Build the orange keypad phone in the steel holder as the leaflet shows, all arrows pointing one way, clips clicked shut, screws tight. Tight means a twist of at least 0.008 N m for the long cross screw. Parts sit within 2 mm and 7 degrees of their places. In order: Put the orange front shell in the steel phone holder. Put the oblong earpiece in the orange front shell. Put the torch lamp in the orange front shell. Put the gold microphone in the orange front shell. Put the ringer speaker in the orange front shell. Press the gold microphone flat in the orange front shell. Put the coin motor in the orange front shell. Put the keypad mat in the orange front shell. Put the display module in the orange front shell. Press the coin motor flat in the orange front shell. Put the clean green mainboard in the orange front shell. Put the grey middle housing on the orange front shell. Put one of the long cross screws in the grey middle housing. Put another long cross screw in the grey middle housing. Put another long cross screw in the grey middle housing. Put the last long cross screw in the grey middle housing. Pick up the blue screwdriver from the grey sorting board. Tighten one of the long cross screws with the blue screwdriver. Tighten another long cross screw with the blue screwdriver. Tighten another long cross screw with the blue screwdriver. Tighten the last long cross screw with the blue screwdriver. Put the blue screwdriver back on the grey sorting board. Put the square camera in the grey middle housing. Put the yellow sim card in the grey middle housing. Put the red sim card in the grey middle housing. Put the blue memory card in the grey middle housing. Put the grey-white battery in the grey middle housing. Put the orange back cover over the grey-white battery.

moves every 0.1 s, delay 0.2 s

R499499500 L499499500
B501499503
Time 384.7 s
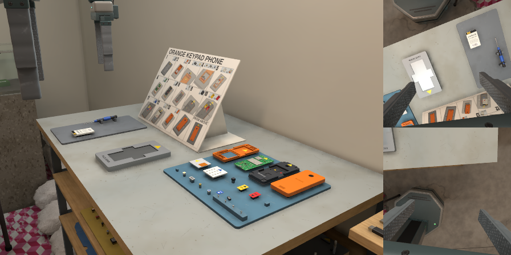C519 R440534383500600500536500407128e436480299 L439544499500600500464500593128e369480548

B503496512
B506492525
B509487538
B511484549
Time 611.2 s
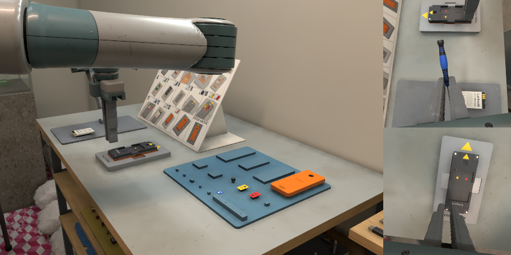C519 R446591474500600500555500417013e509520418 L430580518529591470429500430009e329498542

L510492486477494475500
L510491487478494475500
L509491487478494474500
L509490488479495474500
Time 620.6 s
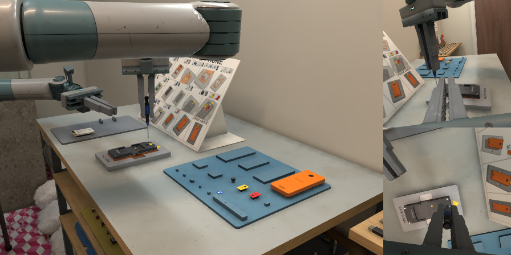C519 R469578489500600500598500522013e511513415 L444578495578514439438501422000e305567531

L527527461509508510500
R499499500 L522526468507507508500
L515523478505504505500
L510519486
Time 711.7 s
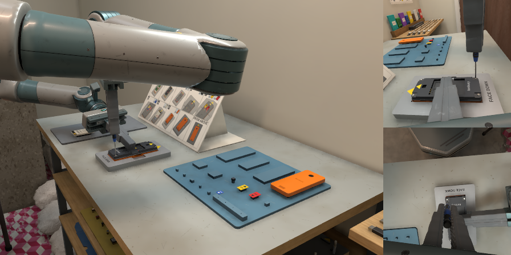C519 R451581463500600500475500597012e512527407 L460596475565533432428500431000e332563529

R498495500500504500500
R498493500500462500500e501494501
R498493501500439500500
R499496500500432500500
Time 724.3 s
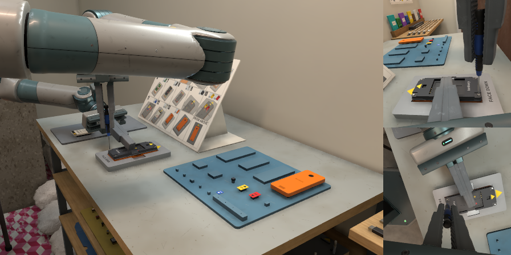C519 R444581472500600500600500496012e508525419 L460596475565533432428500431000e332563529

R498501500500570500500
R498501500500571500500e499502501
R499501500500571500500
R499501500500571500500
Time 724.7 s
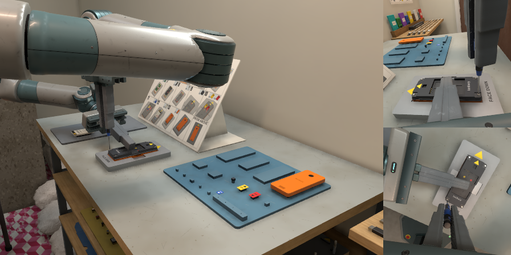C519 R444581472500600500572500430012e508526419 L460596475565533432428500431000e332563529

R499501500500570500500
R499501500500570500500
R499501500500570500500
R500501500500571500500e499502501
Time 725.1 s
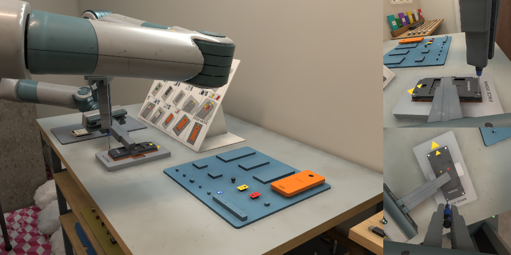C519 R444581472500600500484500401012e508527419 L460596475565533432428500431000e332563529

R500501500500571500500
R500501500500571500500
R500501500500570500500
R500501499500570500500
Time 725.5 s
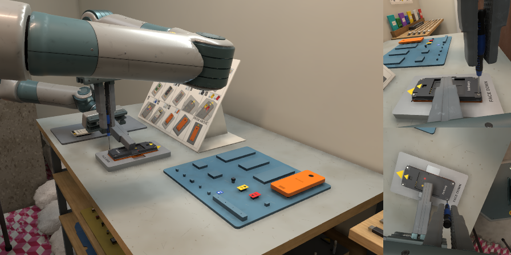C519 R444581473500600500415500447012e508528419 L460596475565533432428500431000e332563529

R500501499500570500500
R500501499500571499500
R500501499500571500500e499502500
R500501499500570500500
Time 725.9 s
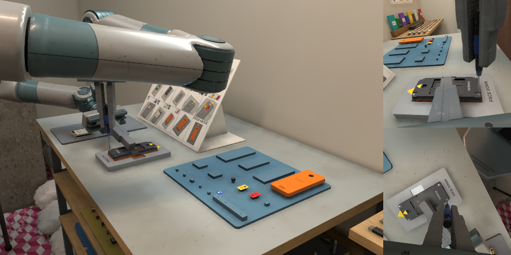C519 R444581473500600500404500528012e508530419 L460596475565533432428500431000e332563529

R500501498500570500500
R499501498500570500500
R499501498500571500500
R499501498500569500500
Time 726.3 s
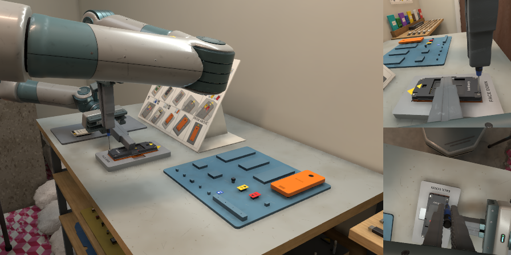C519 R444581473500600500458500591012e508530419 L460596475565533432428500431000e332563529

R499501498500552500500
R499501499
hold
hold
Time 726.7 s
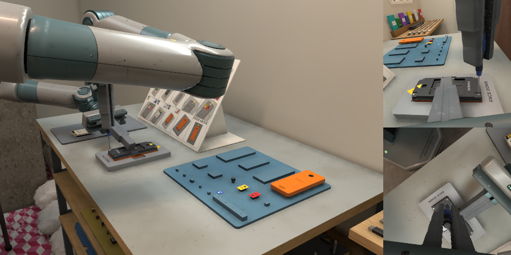C519 R444581472500600500525500597012e507532419 L460596475565533432428500431000e332563529

R499501499500501500500
hold
hold
R499497500500477500500e504471500
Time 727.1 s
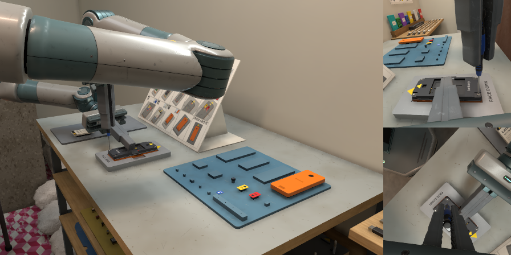C519 R444581472500600500533500594012e507532419 L460596475565533432428500431000e332563529

R499494500500453499500e504462502
R499493500500436499500e504468500
R498495500500431500500e501488500
R498497500499430500500e500495502
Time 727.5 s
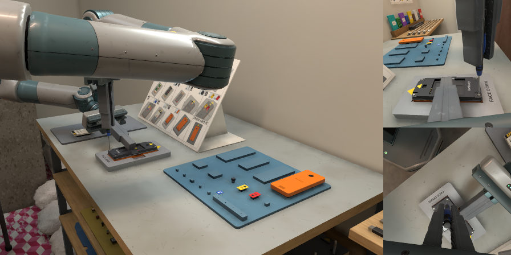C519 R445580472501600500501500600012e509522419 L460596475565533432428500431000e332563529

R498499501499430500500
R498499501500430500500
R498499501500431500500
R498499500500431500500
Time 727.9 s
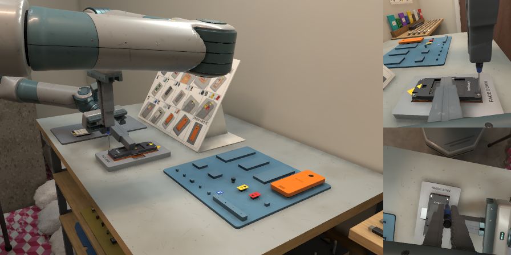C519 R444579473500600500426501567012e509521419 L460596475565533432428500431000e332563530

R498499499500430500500e500498500
R498499499500430500500
R498499499500430500500
R498499499500430500500
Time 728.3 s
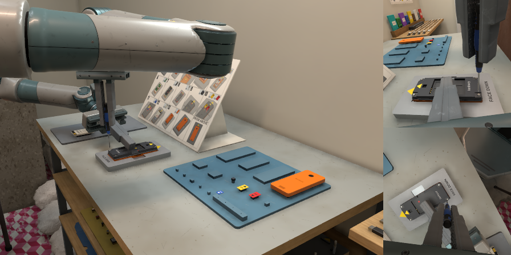C519 R444579473500600500400500499012e509521420 L460596475565533432428500431000e331563530

R498499499500430500500
R498499499499430500500e500498501
R498499498499431500500
R498499498500431500500
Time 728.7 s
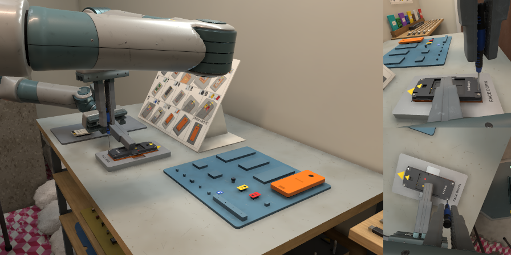C519 R444579473500600500443500418012e509521419 L460596475565533432428500431000e332563529

R498499498500430500500
R499499499500430500500e500500500
R500499499500430499500
R500499499500430500500
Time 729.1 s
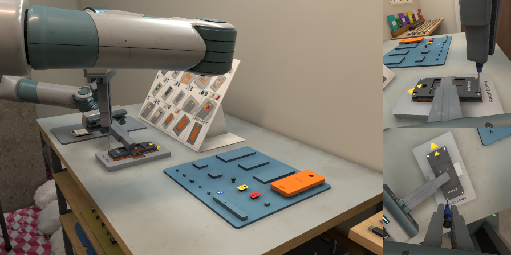C519 R444579472500600500524500403012e509521419 L460596475565533432428500431000e332563529

R500499498500430500500e500498499
R499499499500430500500
R500499499500430499500
R500499500500430499500
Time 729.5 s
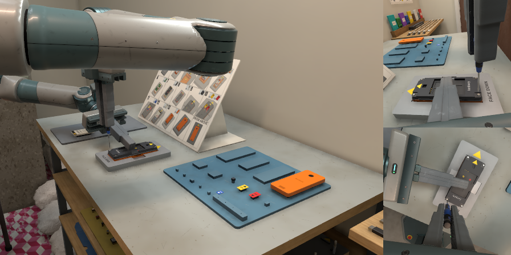C519 R444579472500600500589500454012e509520418 L460596475565533432428500431000e332563529

R500501500500431499500e500498501
R500503500500432500500
R499504500500464500500
R499503499500510500500
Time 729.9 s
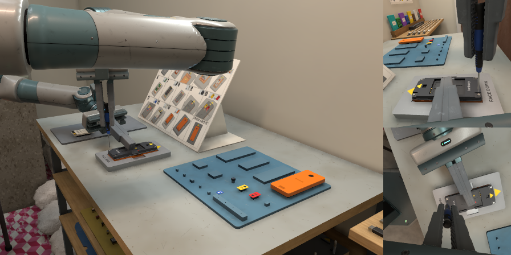C519 R444580472500600500593500536012e509520418 L460596475565533432428500431000e332563529

R498503499500548500500
R498501499500565500500
R498501499500569500500
R498501500500570500500e498502503
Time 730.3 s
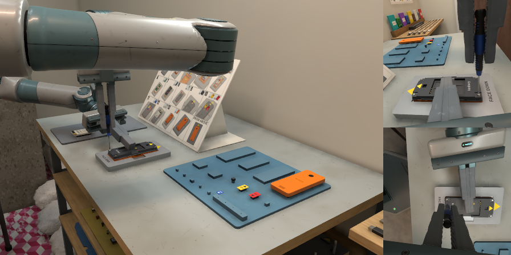C519 R444581472500600500594500535012e509521418 L460596475565533432428500431000e331563530

R498501500500570500500
R498501500500571500500
R498501500500571500500
R498501500500571500500
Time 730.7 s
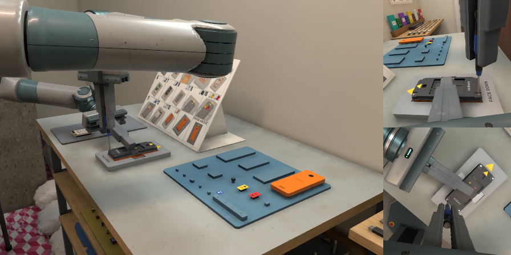C519 R444581472500600500583500445012e509522419 L460596475565533432428500431000e332563530

R498501500500570500500e499503501
R499501500500570500500
R499501500500570500500
R499501500500571500500e499503501
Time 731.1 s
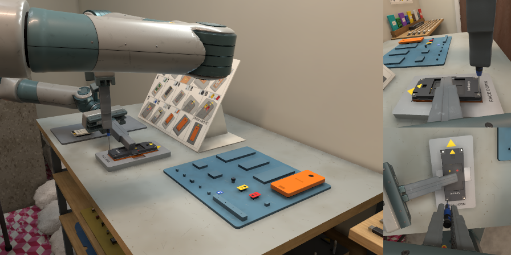C519 R444581472500600500524500403012e509523419 L460596475565533432428500431000e332563529

R500501500500571500500
R500501500500571500500
R500501500500570500500
R500501500500570499500e500502501
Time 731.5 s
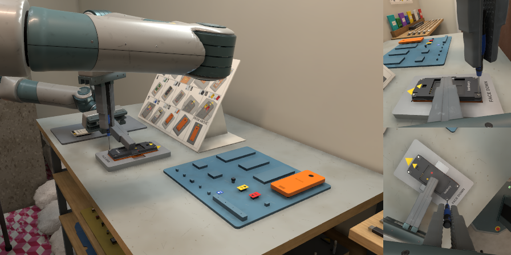C519 R444581473500600500443500418012e508523419 L460596475565533432428500431000e332563529

R500501500500571499500
R500501499500571500500
R500501499500571500500
R500501499500570500500e500503499
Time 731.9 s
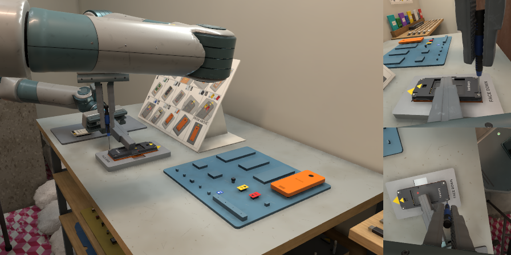C519 R444581473500600500400500499012e508524419 L460596475565533432428500431000e332563529

R500501499500570500500
R500501499500556500500
R499501499500533499500
R499501499
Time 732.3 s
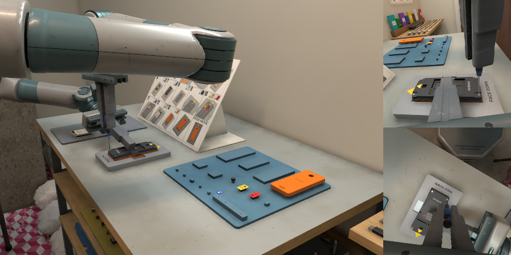C519 R444581473500600500432500574012e509525418 L460596475565533432428500431000e332563529

R499501499500504499500
hold
hold
R499501499500504500500
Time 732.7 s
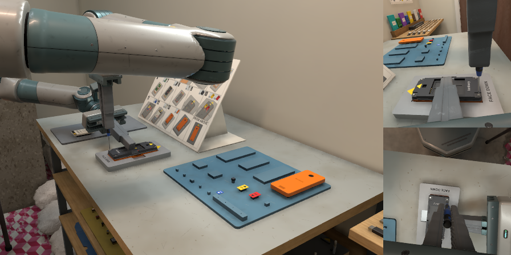C519 R444581473500600500448500585012e508525419 L460596475565533432428500431000e332563529

R499501499500523500500
R499501499500546500500
R499501498500563500500e500503499
R499501498500566500500
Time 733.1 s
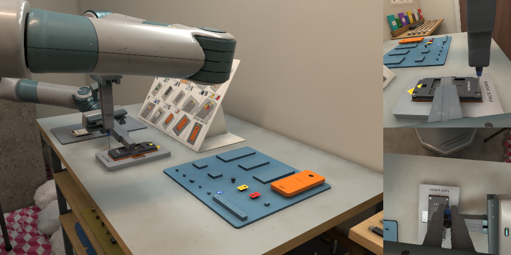C519 R444581472500600500461500592012e508525419 L460596475565533432428500431000e332563529

R499498499500532500500
R499495500500486500500
R499493500500450500500
R499495500500435500500e500495501
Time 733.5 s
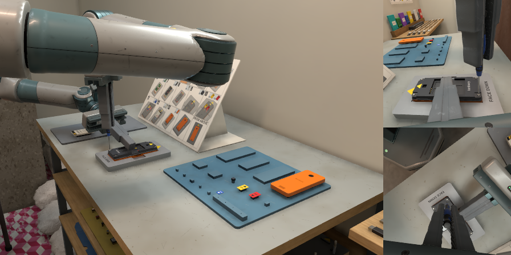C519 R444581472500600500518500598012e508525419 L460596475565533432428500431000e332562529

R498497500500432500500e500494502
R498499500500431500500
R498499501500430500500
R498499500500430500500
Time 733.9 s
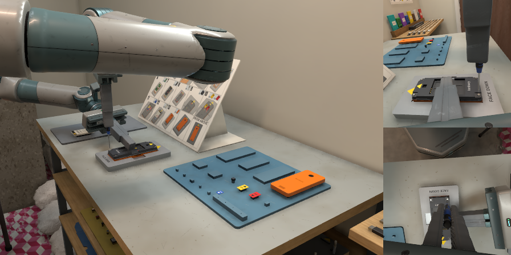C519 R444579472500600500454500589012e508524419 L460596475565533432428500431000e332563529

R498499500500430500500
R498499499500430500500e500499500
R498499499500430500500
R498499499500430500500
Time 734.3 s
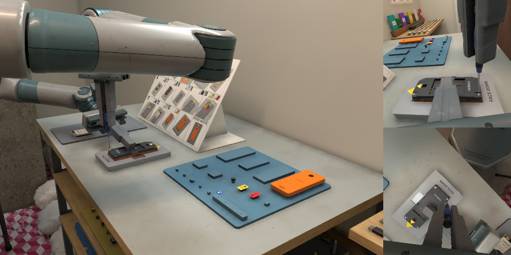C519 R444579473500600500403500524012e508524419 L460596475565533432428500431000e331563529

R497499499500431500500
R498499499500431500500e500497501
R498499499500430500500
R498499499500430500500
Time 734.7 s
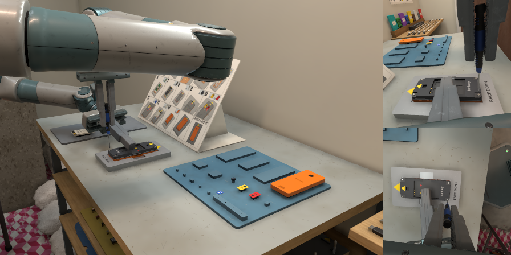C519 R444579473500600500418500443012e508523419 L460596475565533432428500431000e332563529

R498499499500430500500
R499499498500430500500
R499499498500430500500
R499499498500430500500e500496500
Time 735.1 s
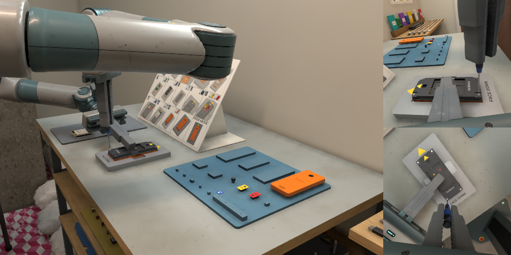C519 R444579472500600500499500400012e508523419 L460596475565533432428500431000e331563529

R499499499500430499500
R500499499500430499500
R500499499500431500500
R500499499500431500500
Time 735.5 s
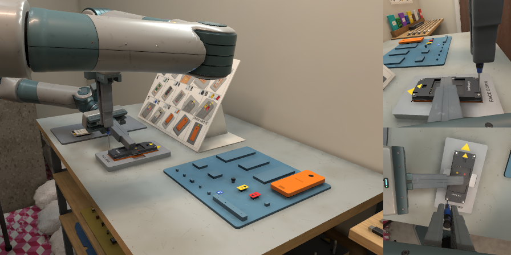C519 R444579472500600500575500433012e509522419 L460596475565533432428500431000e331563530

R500499499500431500500
R500500500500430499500e499498502
R500502500500430499500
R499503500500455499500
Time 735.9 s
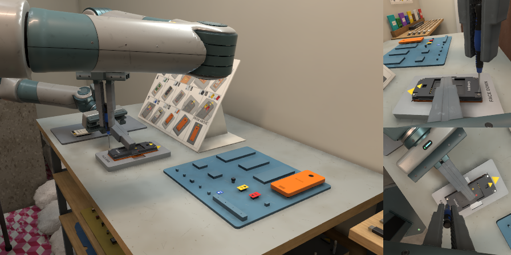C519 R444579472500600500599500511012e509522418 L460596475565533432428500431000e331563530

R499504499500500500500
R498504499500541500500
R498502499500563500500
R498501499500569500500e499502501
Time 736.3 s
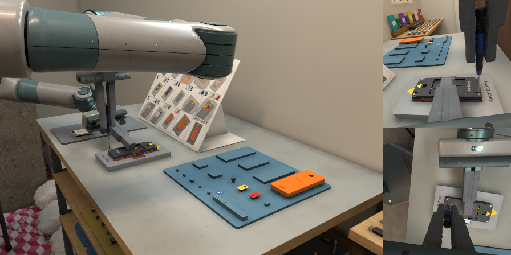C519 R444581472500600500588500547012e509523418 L460596475565533432428500431000e331563530

R498500500500570500500
R498500500500570500500
R498500500500570500500
R498500500500570500500
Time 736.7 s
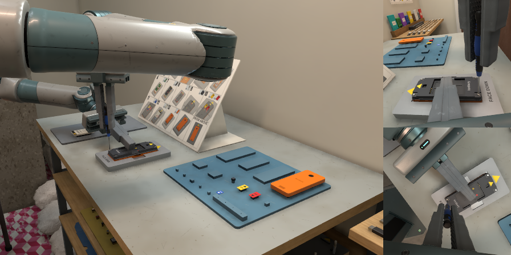C519 R444581472500600500594500467012e509523419 L460596475565533432428500431000e332563529

R498500501500570500500e499501502
R498500501500570500500
R499500501500570500500
R499500501501570500500
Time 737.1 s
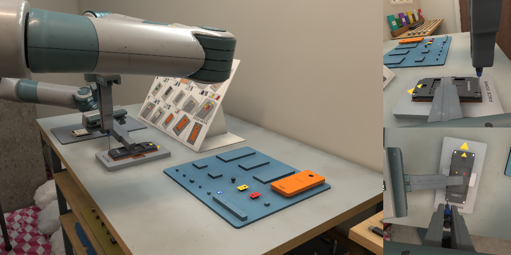C519 R444581472500600500547500412012e508524419 L460596475565533432428500431000e332563529

R499500500501569499500
R499500500501569499500
R500500501500570500500e500501500
R500500501500570500500
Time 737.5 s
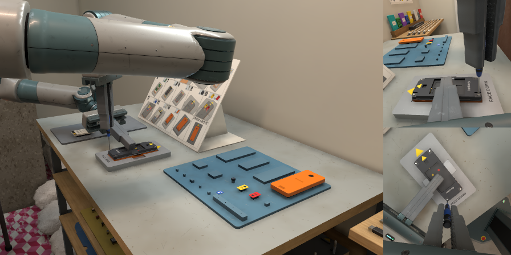C519 R444581472500600500455500411012e508525420 L460596475565533432428500431000e332563529

R500500500500570500500
R500500500501569500500
R500500499501555500500
R500500499501532500500
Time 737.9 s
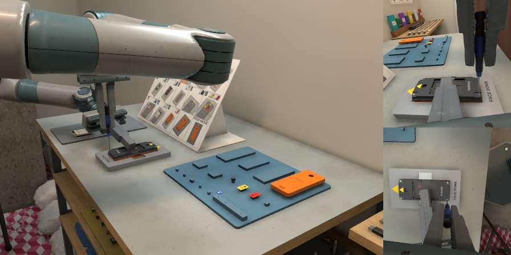C519 R444581473500600500403500474012e508526419 L460596475565533432428500431000e332563529

R499500500500513500500
R499500500
hold
hold
